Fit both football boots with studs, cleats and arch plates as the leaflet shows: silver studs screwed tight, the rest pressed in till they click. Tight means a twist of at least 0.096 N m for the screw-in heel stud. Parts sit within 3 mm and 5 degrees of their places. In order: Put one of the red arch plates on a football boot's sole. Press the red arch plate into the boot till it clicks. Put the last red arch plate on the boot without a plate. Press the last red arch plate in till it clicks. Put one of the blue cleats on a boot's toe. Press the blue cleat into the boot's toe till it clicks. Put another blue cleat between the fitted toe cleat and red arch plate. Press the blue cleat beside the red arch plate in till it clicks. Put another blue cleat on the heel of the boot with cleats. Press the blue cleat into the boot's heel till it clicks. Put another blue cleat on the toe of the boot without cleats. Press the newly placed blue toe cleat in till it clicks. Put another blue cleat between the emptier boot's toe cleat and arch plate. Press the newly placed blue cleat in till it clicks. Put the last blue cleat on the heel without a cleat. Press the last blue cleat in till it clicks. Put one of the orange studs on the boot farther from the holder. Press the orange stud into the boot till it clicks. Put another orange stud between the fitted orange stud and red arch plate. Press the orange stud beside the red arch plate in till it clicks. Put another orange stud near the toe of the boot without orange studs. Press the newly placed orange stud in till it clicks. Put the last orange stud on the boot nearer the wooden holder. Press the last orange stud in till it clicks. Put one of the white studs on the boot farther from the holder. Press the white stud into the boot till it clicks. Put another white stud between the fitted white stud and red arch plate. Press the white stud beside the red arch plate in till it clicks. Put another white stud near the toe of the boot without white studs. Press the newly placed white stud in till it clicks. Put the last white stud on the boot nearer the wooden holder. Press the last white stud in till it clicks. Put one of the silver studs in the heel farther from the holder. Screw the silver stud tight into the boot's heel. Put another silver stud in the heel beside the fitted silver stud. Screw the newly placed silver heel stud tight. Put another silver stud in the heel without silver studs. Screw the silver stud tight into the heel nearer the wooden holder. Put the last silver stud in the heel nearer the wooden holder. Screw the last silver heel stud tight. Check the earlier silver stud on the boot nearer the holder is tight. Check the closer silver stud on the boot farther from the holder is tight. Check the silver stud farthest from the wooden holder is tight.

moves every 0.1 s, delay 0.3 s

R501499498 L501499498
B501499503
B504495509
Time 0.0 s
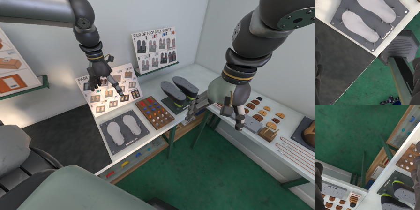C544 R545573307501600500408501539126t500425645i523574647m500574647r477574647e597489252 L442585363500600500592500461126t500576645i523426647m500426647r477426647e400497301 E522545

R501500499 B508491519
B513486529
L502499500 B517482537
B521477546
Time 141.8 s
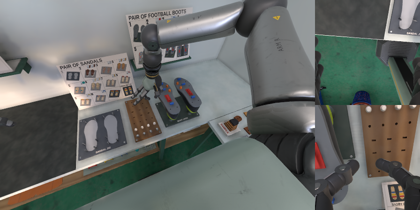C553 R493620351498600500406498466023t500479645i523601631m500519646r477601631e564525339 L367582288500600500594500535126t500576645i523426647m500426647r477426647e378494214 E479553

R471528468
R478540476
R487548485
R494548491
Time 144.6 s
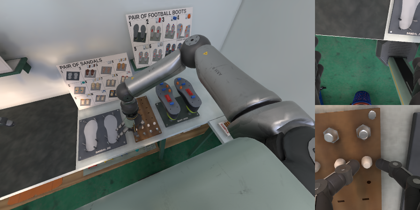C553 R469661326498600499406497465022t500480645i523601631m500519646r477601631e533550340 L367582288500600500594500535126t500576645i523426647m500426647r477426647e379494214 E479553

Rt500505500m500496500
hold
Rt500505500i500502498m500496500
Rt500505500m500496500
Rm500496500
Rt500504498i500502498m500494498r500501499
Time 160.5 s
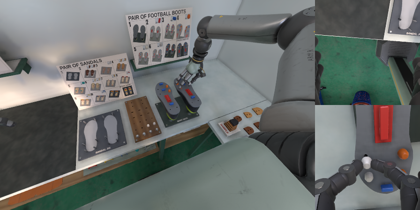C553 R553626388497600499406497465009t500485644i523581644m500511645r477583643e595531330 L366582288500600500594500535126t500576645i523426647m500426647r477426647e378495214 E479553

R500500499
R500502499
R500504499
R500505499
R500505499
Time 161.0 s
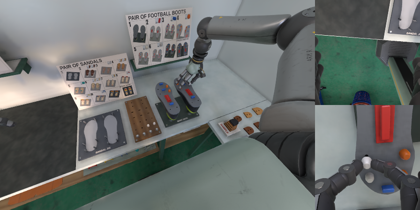C553 R553626388497600499406497466009t500485644i523581644m500511645r477583643e595531330 L366582288500600500594500535126t500576645i523426647m500426647r477426647e378495214 E479553

R500504499
R500503499
hold
R500500499
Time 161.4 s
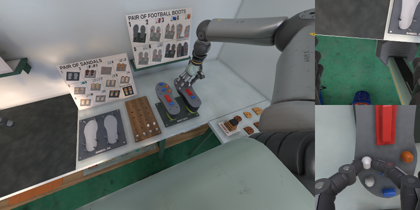C553 R553629388497600499406497466009t500485644i523581644m500511645r477583643e595533331 L366582288500600500594500535126t500576645i523426647m500426647r477426647e378495214 E479553

hold
hold
Rt500507497m500490496
Rt500501500m500499500
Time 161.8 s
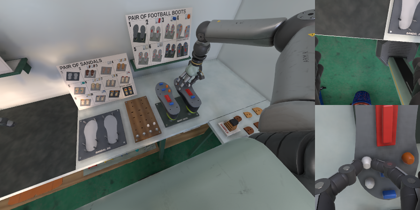C553 R553630388497600499406497466009t500485644i523581643m500511645r477583643e595533331 L366582288500600500594500535126t500576645i523426647m500426647r477426647e378495214 E479553

Rt500499500m500501500
hold
Rt500499500m500500499
Rm500501500
Rt500497500m500503500
Rt500496499m500504500
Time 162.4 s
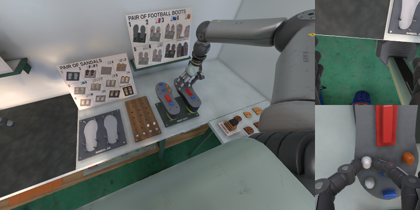C553 R553630388497600499406497466013t500483645i523581644m500513646r477583643e595533331 L366582288500600500594500535126t500576645i523426647m500426647r477426647e378495214 E479553

Rm500502500
Rt500498500i500506497m500502500r500506497
R501496498i500513492m500502501r500512493
R500490498i500513492r500513491
R496487497i500513491m500502501r500512491
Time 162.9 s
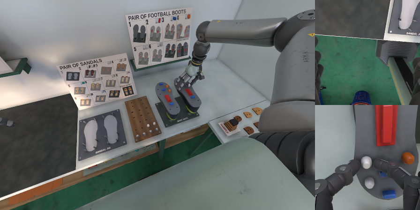C553 R553630388497600499406497466019t500480644i523581644m500516646r477583643e595533331 L366582288500600500594500535126t500576645i523426647m500426647r477426647e378495214 E479553

R490490495i500510492r500509493
R488494494i500507494r500507495
R491498495m500501500r500504497
R495503497
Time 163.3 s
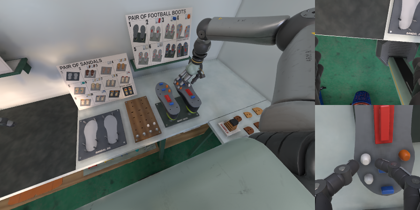C553 R553626388497600499406497466021t500479645i523595636m500518647r477595635e595532330 L366582288500600500594500535126t500576645i523426647m500426647r477426647e378495214 E479553

R499507499i500501499
R501510499r500501499
R501513499
R500514499
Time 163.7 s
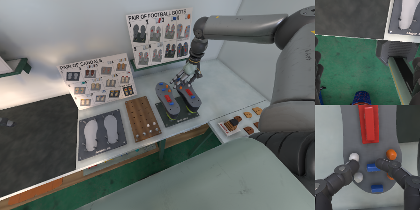C553 R549626386498600499406497465022t500479645i523602630m500519647r477602630e594531331 L366582288500600500594500535126t500576645i523426647m500426647r477426647e378495214 E479553

R500513499t500497502
R500513499t500497503
hold
Rt500496504
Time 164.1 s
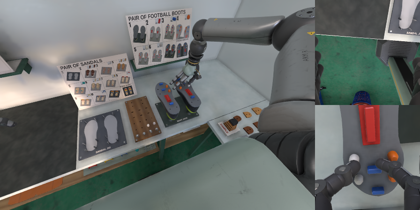C553 R549627387499600500406499466021t500481643i523602629m500519647r477601631e593533333 L366582288500600500594500535126t500576645i523426647m500426647r477426647e378495215 E479553

R500508499
R500500499
R496491495t500496504
R487483487
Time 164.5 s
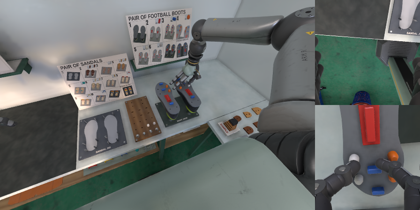C553 R549627388499600500406499466021t500481643i523602629m500519647r477601631e593532333 L366582288500600500594500535126t500576645i523426647m500426647r477426647e378495216 E479553

R477482476t500500499e499488497
R468488468t500502498
R463494465
R461498465
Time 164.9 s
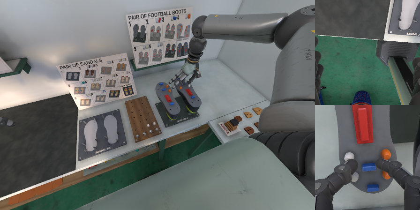C553 R547624385498600499406498466025t500477647i523602629m500519647r477601631e594530330 L366582288500600500594500535126t500576645i523426647m500426647r477426647e378494214 E479553

R463500466
R463500466e481496507
R463500465e478496508
R462499464e474498509
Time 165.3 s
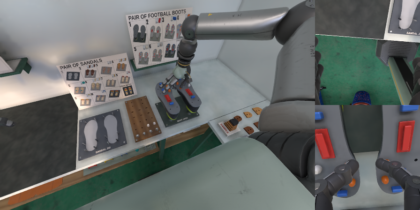C553 R530620370498600500406498466023t500479645i523602629m500519647r477601631e591528332 L366582288500600500594500535126t500576645i523426647m500426647r477426647e378494214 E479553

R462500464e472498509
R462501465499500501500e470498508
R463506465e467501508
R465513467e466507509
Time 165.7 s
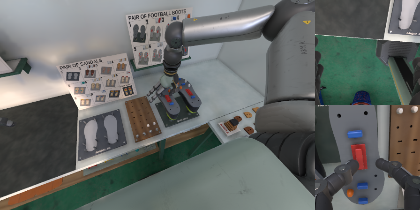C553 R515620357498600500406498466023t500479645i523602629m500519647r477601631e582526335 L366582288500600500594500535126t500576645i523426647m500426647r477426647e378494214 E479553

R469523471e465512509
R476533477
R483541483
R491545490
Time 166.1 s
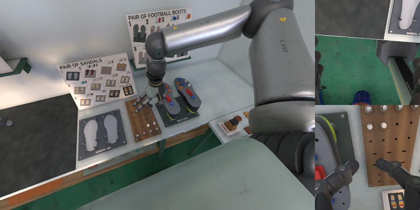C553 R497623341498600499406498466023t500479645i523602629m500519647r477601631e568527339 L367582288500600500594500535126t500576645i523426647m500426647r477426647e378494214 E479553

R496544495
R500539498e490522503
R501530499e494516502
R502522499
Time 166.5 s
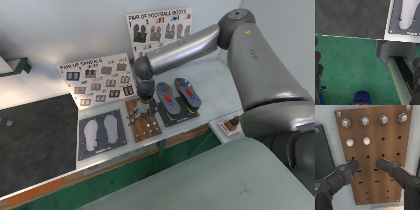C553 R488641333498600499406498466023t500479645i523602629m500519647r477601631e556537342 L367582288500600500594500535126t500576645i523426647m500426647r477426647e378494214 E479553

R502512500
R501504500
hold
hold
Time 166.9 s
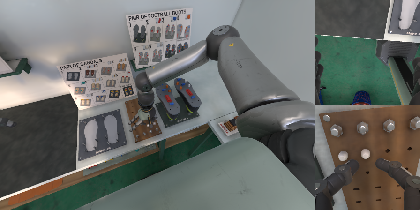C553 R488655332498600499406497465023t500479645i523602629m500519647r477601631e552546343 L367582288500600500594500535126t500576645i523426647m500426647r477426647e378495214 E479553

hold
hold
R502499500
hold
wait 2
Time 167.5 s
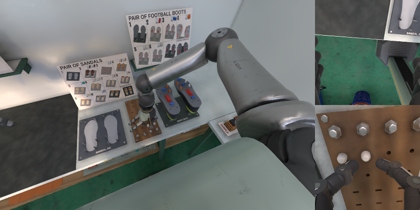C553 R488657333497600499406497465023t500479645i523602629m500519647r477601631e552547343 L367582288500600500594500535126t500576645i523426647m500426647r477426647e378495214 E479553

R501506499
R502512499
R502513499
R501510500
hold
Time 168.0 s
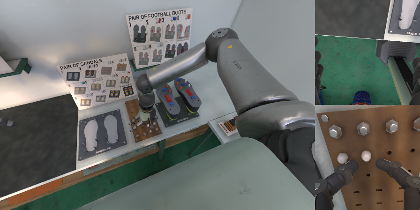C553 R488658333497600499406497465023t500479645i523602629m500519647r477601631e552547343 L367582288500600500594500535126t500576645i523426647m500426647r477426647e378495214 E479553

hold
hold
hold
Rt500504500m500496500
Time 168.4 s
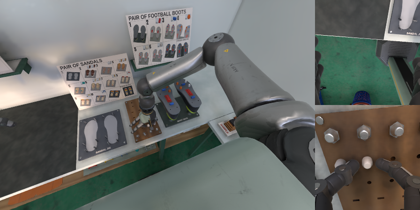C553 R488662333498600499406497465023t500479645i523602629m500519647r477601631e552550343 L367582288500600500594500535126t500576645i523426647m500426647r477426647e378495214 E479553

Rt500505500m500495500
Rt500505500m500495500
R501501499t500505500m500495500
Rt500505500m500496500
Rt500505498m500493497r500501499
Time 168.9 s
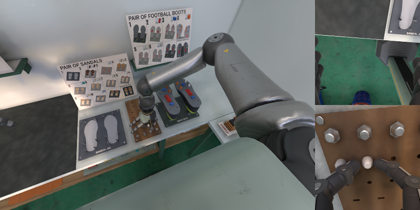C553 R488662333498600499406498465019t500480645i523602629m500517647r477601631e551550343 L367582288500600500594500535126t500576645i523426647m500426647r477426647e378495214 E479553

Rt500512495i500496503m500482491r500499501
Rt500517492i500494505m500473486r500495504
R501496499t500513494i500494505m500480490r500493506
R501487499t500509497i500494505m500487495
R501474500t500508497i500494505m500489496r500495503
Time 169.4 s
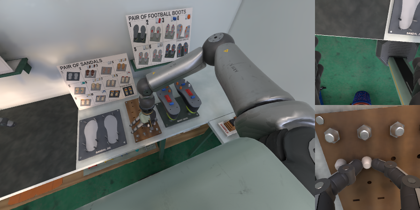C553 R488662333498600499406497465010t500484645i523601630m500512646r477600631e552550343 L367582288500600500594500535126t500576645i523426647m500426647r477426647e378495214 E479553

R501461499i500493504r500498501
R502453500i500494504m500488495r500499501e508469497
R502449503r500496502e507466495
R504449510t500509497i500497502m500487495r500496502
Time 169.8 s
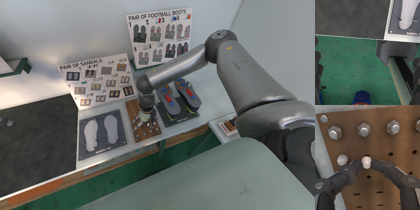C553 R488656333497600499406497465009t500485644i523594636m500512646r477593637e553547343 L367582288500600500594500535126t500576645i523426647m500426647r477426647e378495214 E479553

R507453518r500499501
R511461529r500498501
R513471539r500497502
R515482544r500499500
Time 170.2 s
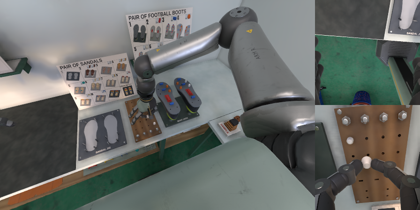C553 R489634335497600500406497465010t500485644i523588640m500512646r477589639e558533341 L367582288500600500594500535126t500576645i523426647m500426647r477426647e378494214 E479553

R516491547i500499501r500498501e504495498
R516496550i500498501r500498501e500497499
R516499550r500497502e496501501
R516503545i500498501e493504502
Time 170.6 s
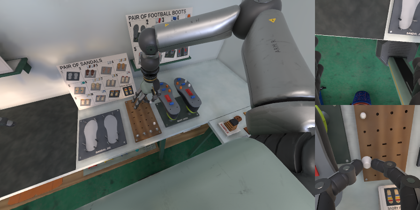C553 R494621351497600499406497466009t500485645i523587640m500512646r477587640e565527339 L367582288500600500594500535126t500576645i523426647m500426647r477426647e378494214 E479553

R513507538r500498501
R510510527i500499501
R506511515
R503509506
